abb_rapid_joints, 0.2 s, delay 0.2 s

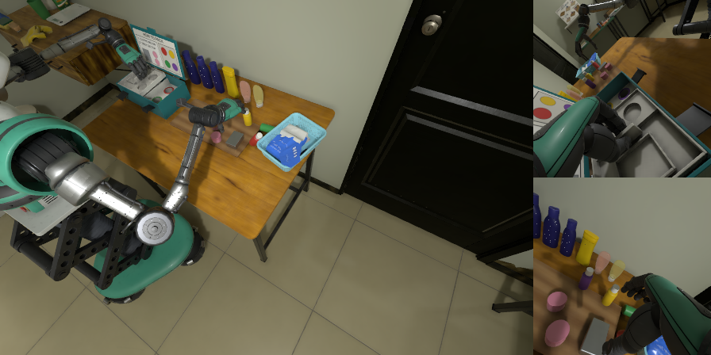R joints 4 51 22 116 58 -64 13, 525 -395 864, 22 17 -96, 98 -4 22, 85, tips 15 -4 124, 21 97 125, 4 97 125, -12 97 122, -27 94 107. L joints 88 31 -72 45 117 -90 -93, 612 184 820, -2 -11 -99, 25 96 -11, 2, tips 15 -38 123, 19 -55 125, 4 -54 125, -12 -52 121, -28 -52 109. Torso joints 171. Base. Camera 31 -874 1528, 42 30 -86, 47 -88 -7
T_ROB_R: MoveAbsJ [4.0,51.5,22.4,116.0,57.8,-63.6,13.1], vmax, fine, tool0;
T_ROB_R: g_MoveTo 85.4;
T_ROB_R: Set_thumb [14.6,-3.7,124.2];
T_ROB_R: Set_index [20.9,96.8,125.2];
T_ROB_R: Set_middle [3.9,96.7,125.0];
T_ROB_R: Set_ring [-12.4,97.4,122.0];
T_ROB_R: Set_little [-26.8,94.2,107.2];
T_ROB_L: MoveAbsJ [87.6,30.5,-71.6,45.0,116.7,-89.8,-92.9], vmax, fine, tool0;
T_ROB_L: g_MoveTo 2.1;
T_ROB_L: Set_thumb [14.5,-37.5,123.5];
T_ROB_L: Set_index [18.9,-55.4,125.2];
T_ROB_L: Set_middle [3.9,-53.9,125.4];
T_ROB_L: Set_ring [-12.1,-51.8,120.7];
T_ROB_L: Set_little [-27.8,-51.5,109.2];
Set_torso [171.1];
Set_base [0.0,0.0,0.0];

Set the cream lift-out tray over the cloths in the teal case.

T_ROB_R: g_MoveTo 85.1;
T_ROB_R: Set_thumb [14.6,-3.6,124.3];
T_ROB_R: Set_index [21.1,97.0,125.2];
T_ROB_R: Set_middle [3.9,96.9,125.0];
T_ROB_R: Set_ring [-12.4,97.6,122.0];
T_ROB_R: Set_little [-27.6,97.5,105.3];
T_ROB_L: MoveAbsJ [87.0,30.3,-71.5,44.2,116.5,-89.7,-93.8], vmax, fine, tool0;
T_ROB_L: g_MoveTo 0.0;
T_ROB_L: Set_thumb [17.3,-62.3,112.1];
T_ROB_L: Set_index [19.5,-38.7,117.9];
T_ROB_L: Set_middle [4.3,-49.3,123.2];
T_ROB_L: Set_ring [-11.7,-49.2,119.5];
Set_base [-0.1,0.1,0.0];
